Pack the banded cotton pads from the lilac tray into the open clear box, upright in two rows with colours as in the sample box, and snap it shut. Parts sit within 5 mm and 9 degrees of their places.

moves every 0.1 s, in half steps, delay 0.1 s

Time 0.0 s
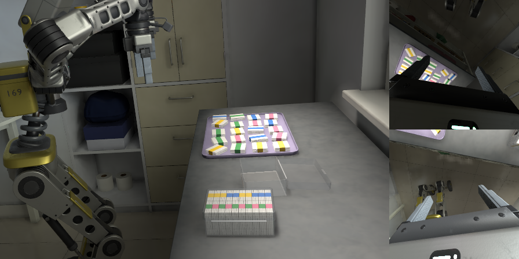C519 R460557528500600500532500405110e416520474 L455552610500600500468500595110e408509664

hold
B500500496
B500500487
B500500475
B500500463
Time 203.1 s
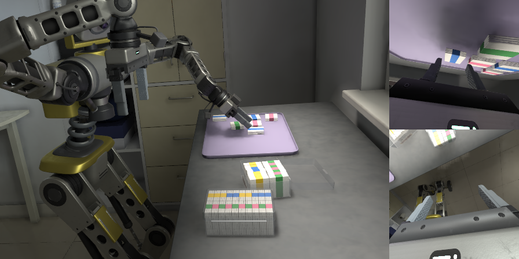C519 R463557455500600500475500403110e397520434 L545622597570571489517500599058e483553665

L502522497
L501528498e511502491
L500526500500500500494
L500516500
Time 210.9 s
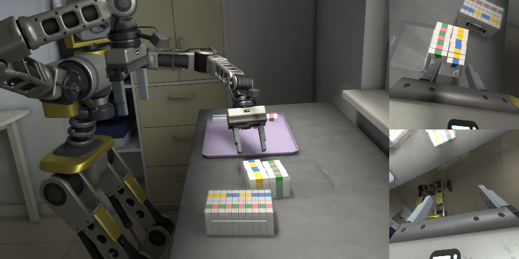C519 R463557455500600500475500403110e397520434 L534609505503576435400501497058e507560608

L530484603536504498500
L532486607538504498500
L533488608538504498500
L533492608538504498500
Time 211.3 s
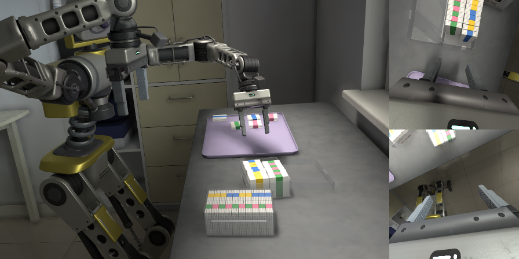C519 R463557455500600500475500403110e397520434 L541605531503592460400503500058e507549617

L532494607538504498500
L532496607538504498500e496468512
L531498604538504498500
L530498595536504498500
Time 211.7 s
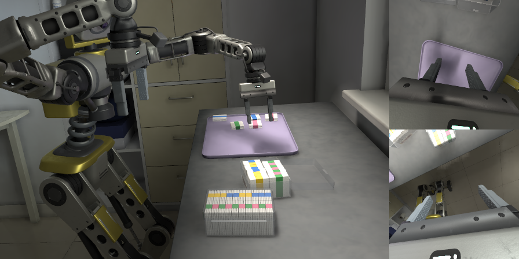C519 R463557455500600500475500403110e397520434 L548604554504599488400504504058e506543621

L529500590533502499500
L527502589531502498500
L527506593534504497500
L529508600536504498500
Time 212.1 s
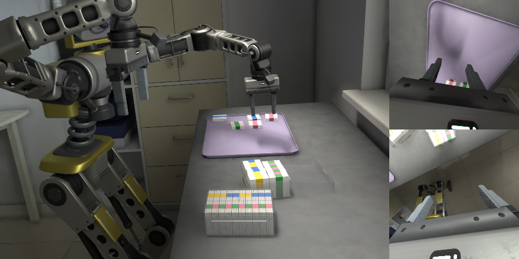C519 R463557455500600500475500403110e397520434 L554604575505599512400504508058e506541623

L531512604537504497500
L533518605537504497500
L533522605538504498500
L532524607538502498500
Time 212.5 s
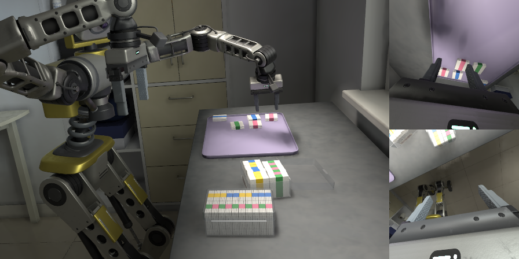C519 R463557455500600500476500403110e397520434 L562608598507592539401503512058e506542624

L533526605537502497500
L531530604537504497500e505520494
L528528594534504497500e504520491
L524524576528504498500e503524492
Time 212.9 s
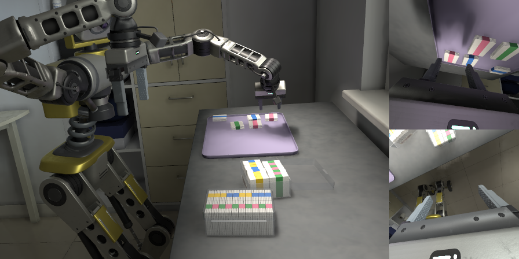C519 R463557455500600500475500403110e397520434 L568613618509579560401501514058e506545623

L518518554521502498500e500530500
L509510529511502498500
L503504512
hold
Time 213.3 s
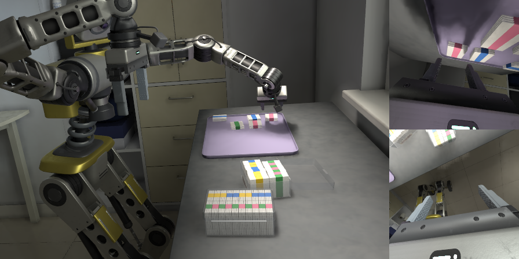C519 R463557455500600500475500403110e397520434 L571617628511571570401500516058e507550623

hold
hold
L498508499
L498518499500498500500
L498530499
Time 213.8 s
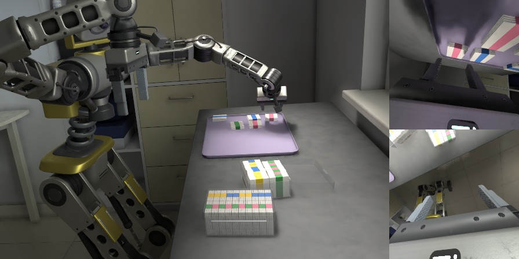C519 R463557455500600500475500403110e397520434 L571618628511571570401500515058e507551622

L498538499
L497540500502500501500
L500536500502500501494
L500524500500500500500
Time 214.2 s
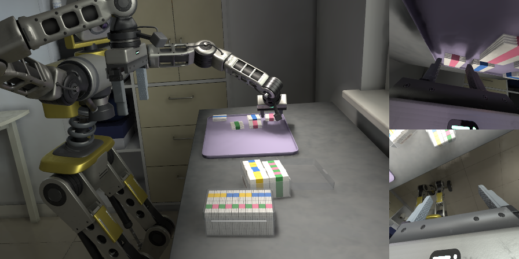C519 R463557455500600500476500403110e397520434 L570627628510570570401500515052e507557620

L500510500
L500502500
hold
L500500500500500500484
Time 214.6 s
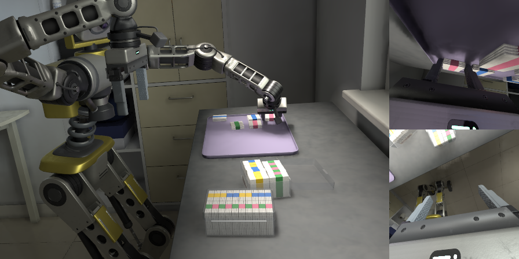C519 R463557455500600500476500403110e397520434 L570628628510571570401500515052e507558619

L500500500
hold
hold
hold
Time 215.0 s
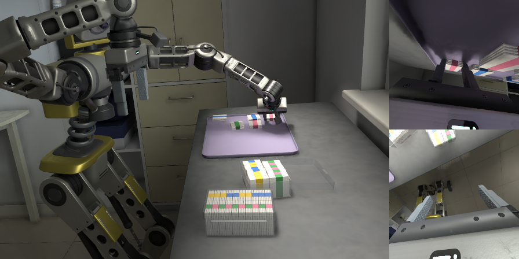C519 R463557455500600500476500403110e397520434 L570628628510571570401500515037e507558619

hold
L500488500
L500470497
L498446489496500499500
L494430474490498500500
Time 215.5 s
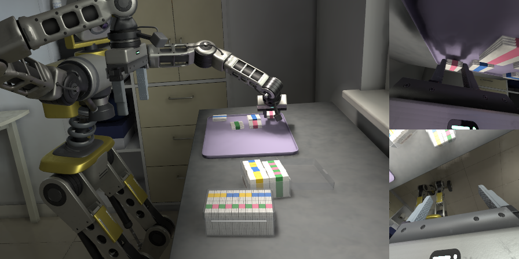C519 R463557455500600500476500403110e397520434 L570622627511571569401500515037e507553622

L489428447479498502500
L482436423469498502500
L479444409464496502500
L479448406463494503500
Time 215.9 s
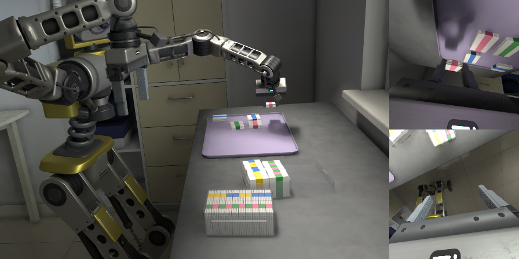C519 R463557455500600500475500403110e397520434 L567607612509584553401502513037e506543625

L480456404462496502500
L479464406462496502500
L479472406463496503500
L480480404463496503500
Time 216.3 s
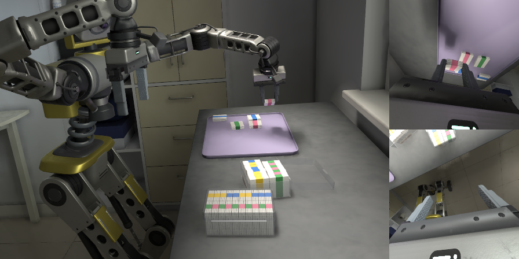C519 R463557455500600500476500403110e397520434 L562599591506596527400504509037e505540624

L479488406462496502500
L478492408462496502500
L480496414464496502500
L483500417467498501500
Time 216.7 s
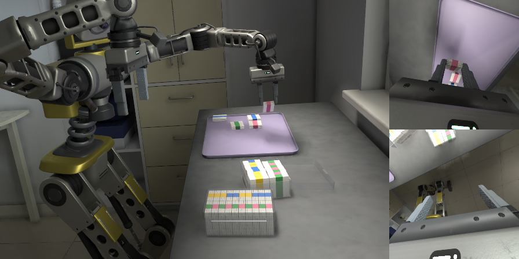C519 R463557455500600500476500403110e397520434 L557596571504600500400504505037e506541623

L481502413466498503500
L479504409463496503500
L479506406463496500500
L479506406463496500500
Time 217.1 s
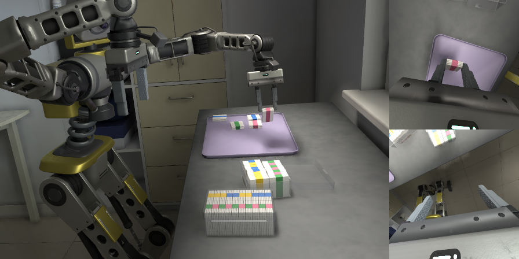C519 R463557455500600500476500403110e397520434 L553597551503596473400504501037e507546622

L479506406462496502500e503526492
L479508406462496502500e504524488
L479510406462496502500e502532484
L479510406462498502500
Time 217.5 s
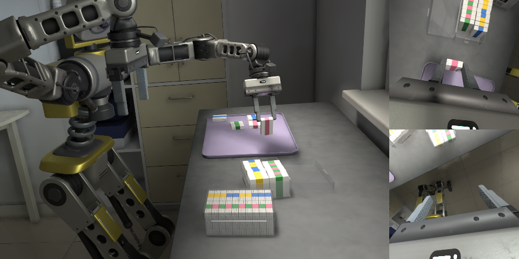C519 R463557455500600500476500403110e397520434 L548599530503585447400502497037e507552619

L482508416466498500500
L484508430472498502500
L489506453482498502500
L496502478490498500500
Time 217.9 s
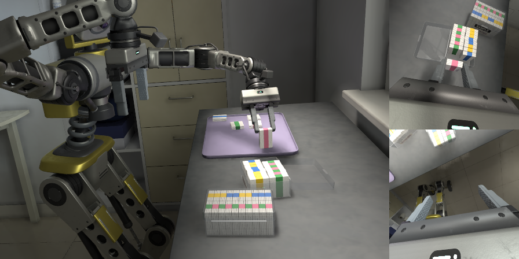C519 R463557455500600500476500403110e397520434 L545601514503572431400500496037e507559615

L497500493
hold
hold
hold
hold
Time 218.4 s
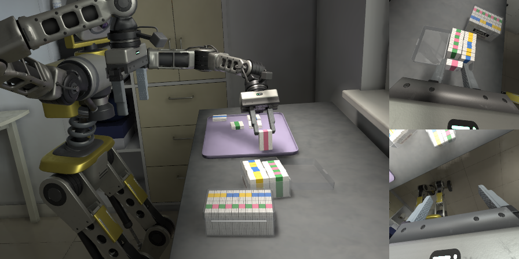C519 R463557455500600500475500403110e397520434 L545601513503571430400500495037e507560615

L501504488
L501508474
L501514461
L501518454
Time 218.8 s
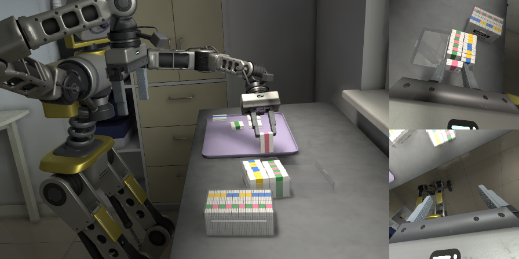C519 R463557455500600500475500403110e397520434 L545602508503571430400500495037e507561610

L500524458
L501530471
L500536483
L501540488
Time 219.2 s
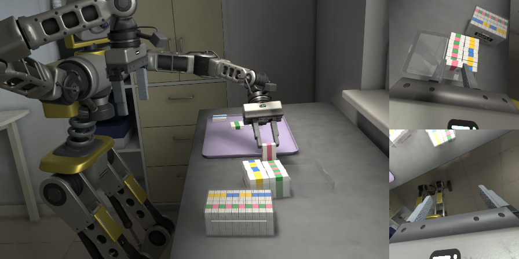C519 R463557455500600500476500403110e397520434 L545609502503571430400500495037e507564602

L501530491
L500516493
L501504496
hold
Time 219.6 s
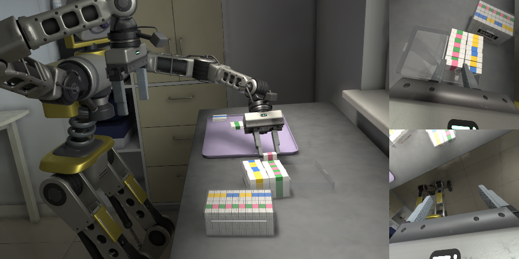C519 R463557455500600500476500403110e397520434 L545613500503571430400500495037e506567600

L500500500
hold
L500500500500500500521
hold
hold
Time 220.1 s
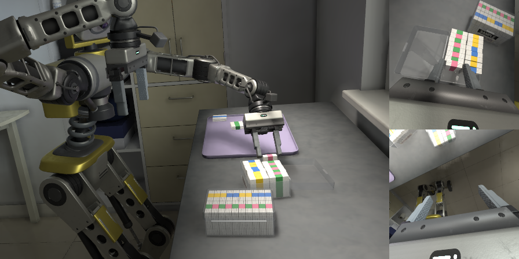C519 R463557455500600500475500403110e397520434 L545613500503571430400500495058e506567600

hold
L500498500
L500488500
L499476504
L498466523510500500500
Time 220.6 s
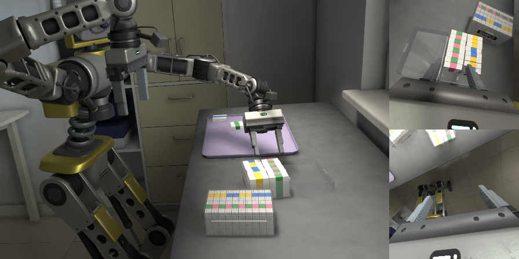C519 R463557455500600500476500403110e397520434 L545611500503571430400500495058e506565601

L496462546520502500500
L493472569527502500500
L491488585533500502500
L492494590538500502500
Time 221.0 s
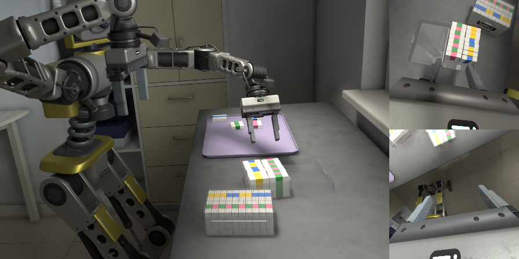C519 R463557455500600500476500403110e397520434 L544605514503583445400501496058e508555608

L492496590538500502500
L490498589538502502500
L490498589536502501500
L492498590536500501500
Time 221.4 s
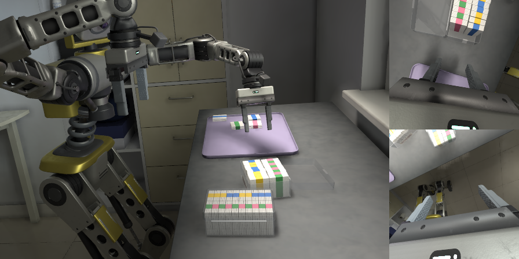C519 R463557455500600500475500403110e397520434 L542604534502595470400501497058e508548615

L491498592538500502500
L491500587538502502500e495468514
L491500585536502501500
L491500582534500500500
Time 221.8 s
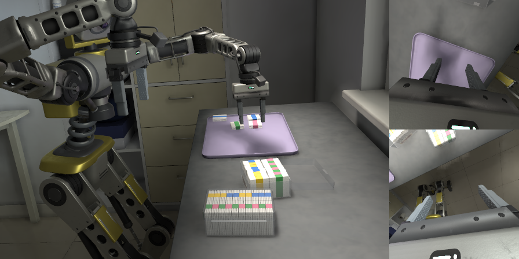C519 R463557455500600500475500403110e397520434 L540604553501600497400501497058e507541619

L491504582533500502500
L494508584533500502500
L491512587536502501500
L490514589539502501500
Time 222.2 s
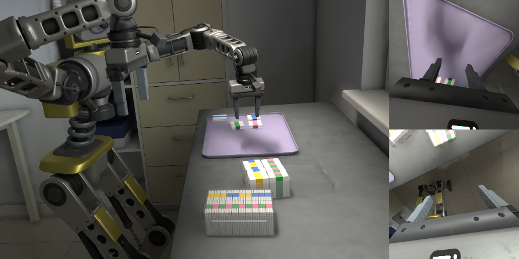C519 R463557455500600500475500403110e397520434 L538605572500597523400501498058e506539623

L490518589539500501500
L492522590536500501500
L492524590536500501500
L490528589536500501500
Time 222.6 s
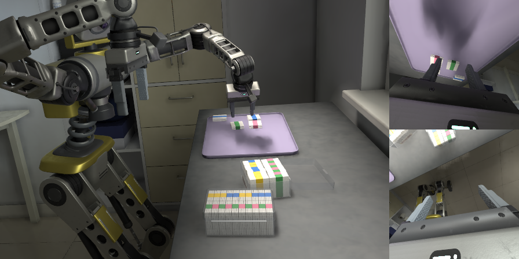C519 R463557455500600500476500403110e397520434 L536610592500587549400501498058e505540626

L491530587536500501500e499506509
L493526579532500501500
L495522563526502501500
L495516538516500502500
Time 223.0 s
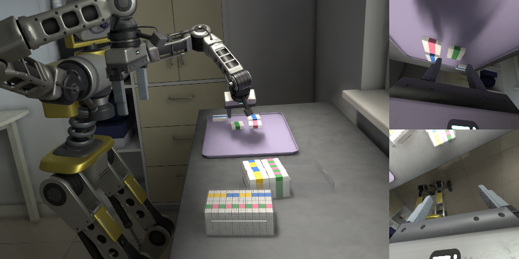C519 R463557455500600500475500403110e397520434 L534616609499573568400500499058e505542628

L498508516507500500500
L499502504
hold
L500500500
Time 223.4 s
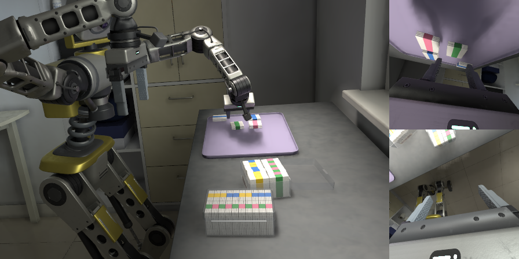C519 R463557455500600500476500403110e397520434 L534617612499571570400500499058e505543628

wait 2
L500508500
L500516500
L500530500
L497538500503498500500
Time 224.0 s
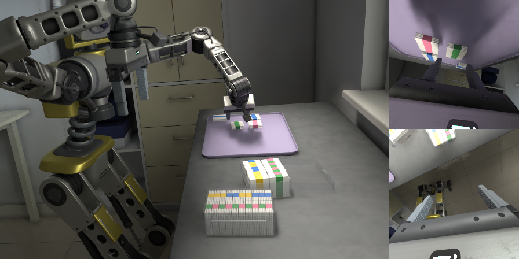C519 R463557455500600500475500403110e397520434 L534619612499571570400500499058e505545628

L497540500
L500534500500500500494
L500522500
L500510500
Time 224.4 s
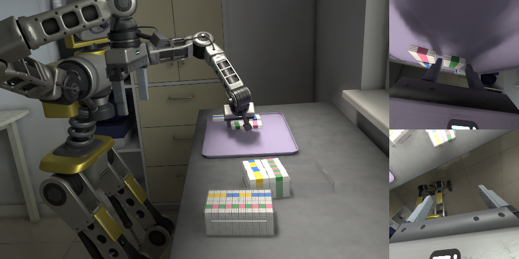C519 R463557455500600500475500403110e397520434 L534627612499570571400500498052e506548626

hold
hold
L500500500500500500484
hold
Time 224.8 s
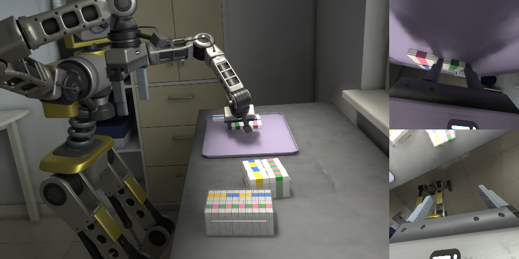C519 R463557455500600500476500403110e397520434 L534628612499570571400500498049e506549625

hold
hold
hold
hold
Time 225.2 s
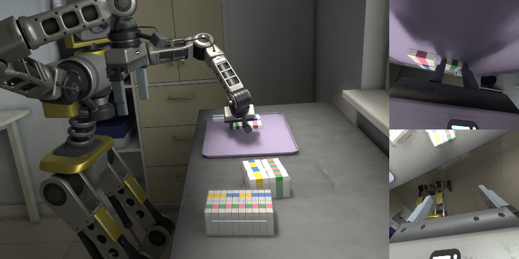C519 R463557455500600500476500403110e397520434 L534628612499570571400500498037e506549625

L500488500
L500472497498500499500
L501446491496500499500
L502430480490500500500
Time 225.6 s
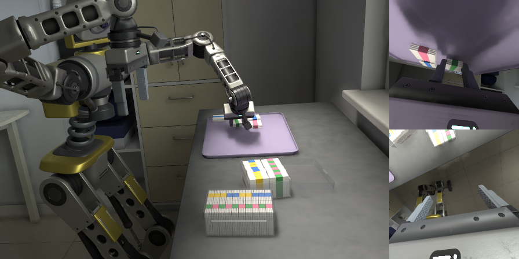C519 R463557455500600500476500403110e397520434 L534622611499571570400500498037e505545627

L505428455478500499500
L508434434468500499500
L508442424464500499500
L509448423463498500500
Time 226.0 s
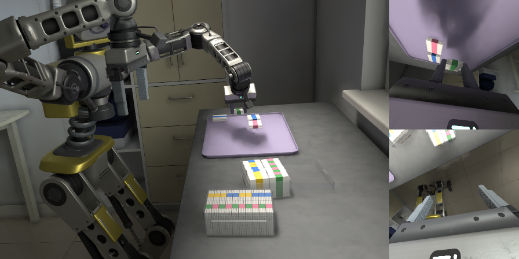C519 R463557455500600500475500403110e397520434 L535607598500585553400501498037e504538629

L510456424463498500500
L509466423464500499500
L509474423464500499500e499490494
L509478423462500498500
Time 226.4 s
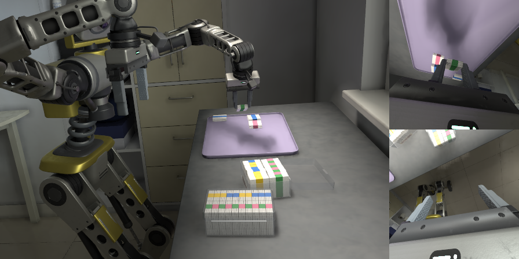C519 R463557455500600500475500403110e397520434 L537599581500596528400501498037e503535628

L509484423462500498500
L509492425463500500500
L508498427464500499500
L509502430464498499500
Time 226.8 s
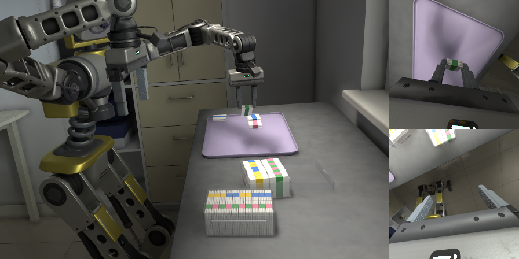C519 R463557455500600500476500403110e397520434 L539596564501600500400501497037e504537627

L508502427464498499500
L510504424464500499500
L509504423464500499500
L508506424462500498500
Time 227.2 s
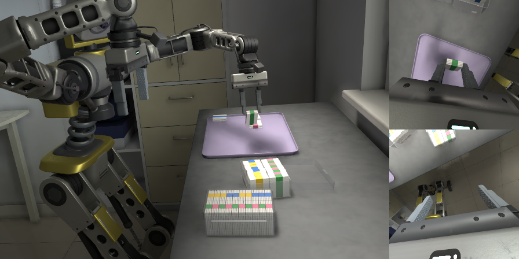C519 R463557455500600500476500403110e397520434 L541597547502596473400501496037e506543626

L508508424461500499500
L510508424461500499500
L510508424462500498500e506530482
L509508425464498499500e503532482
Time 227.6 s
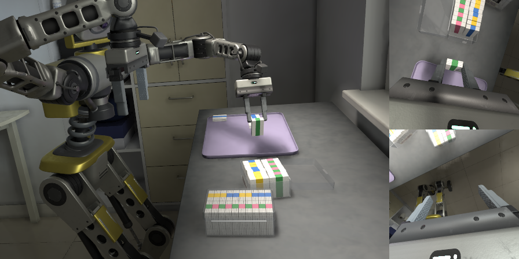C519 R463557455500600500475500403110e397520434 L543599531502585447400500496037e507550623

L507508431467498498500
L508508441471500499500
L504506464481500499500
L500504483491500499500
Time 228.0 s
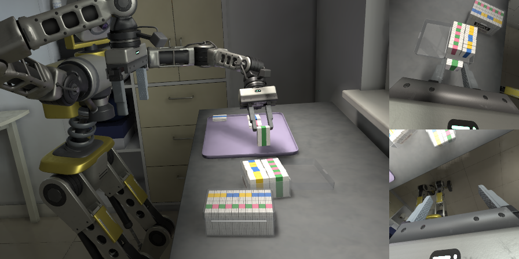C519 R463557455500600500476500403110e397520434 L544601518503572431400500495037e507558619

hold
hold
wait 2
L501502488
L502506477
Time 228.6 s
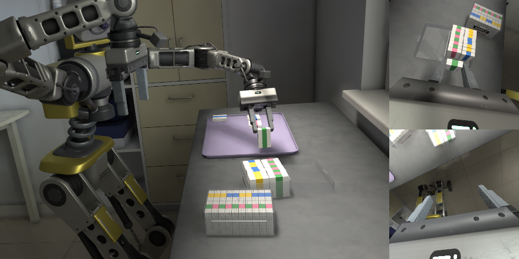C519 R463557455500600500476500403110e397520434 L544601517504571430400500495037e507558618

L501510461
L502514452
L502520457
L502526467
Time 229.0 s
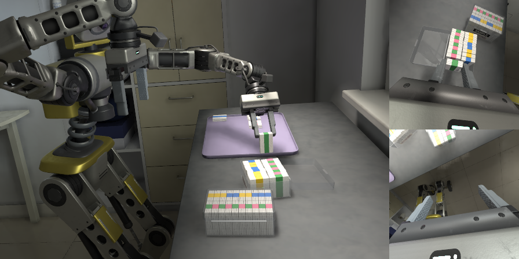C519 R463557455500600500475500403110e397520434 L545603508503571430400500496037e508560609

L501534481499500502500
L501538491
L501540496
L499540494
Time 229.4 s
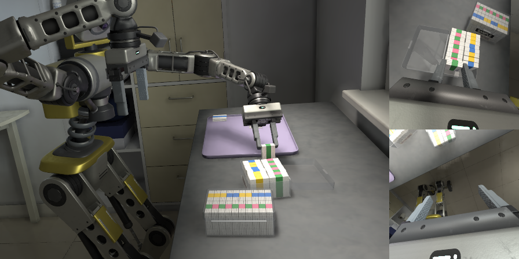C519 R463557455500600500476500403110e397520434 L545611505503571429400499496037e507565605

L499530494
L499516494
hold
hold
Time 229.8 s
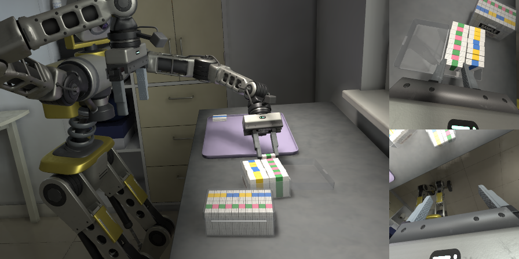C519 R463557455500600500475500403110e397520434 L545616504503571429400500496037e506567604

hold
L500500500500500500521
hold
hold
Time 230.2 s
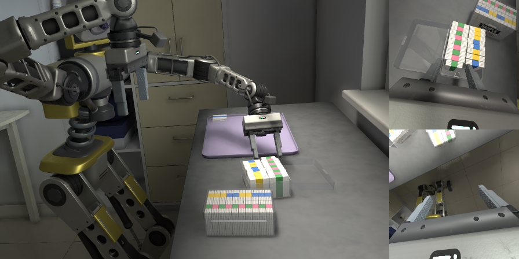C519 R463557455500600500476500403110e397520434 L545616504503571429400500496058e506567604

hold
L500494500
L501482498
L502468514506500499500
L502458538514500501500
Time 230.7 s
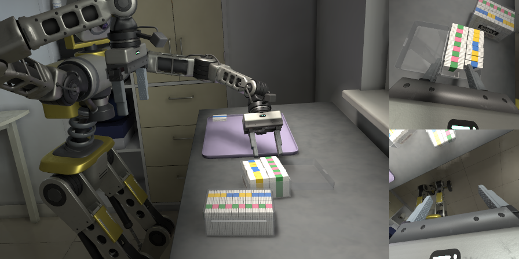C519 R463557455500600500475500403110e397520434 L545612505503572431400500496058e507565604

L505462565523500502500
L506474588532500501500
L506484601536500501500
L507488603538502502500
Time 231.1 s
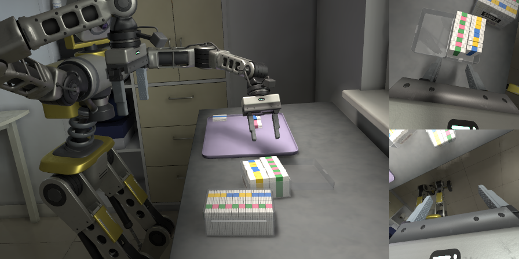C519 R463557455500600500476500403110e397520434 L546606522503585448400500496058e508554613

L507490603538502502500
L507492603539500501500
L506494605539500501500e495460524
L506496605538502502500
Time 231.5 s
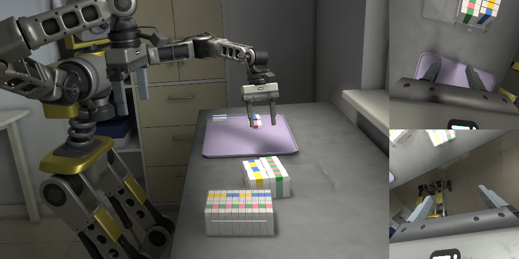C519 R463557455500600500476500403110e397520434 L548604545502597474400501496058e507546620

L508496602536502501500
L507498596536500501500
L506500591533500502500
L506502588533500502500
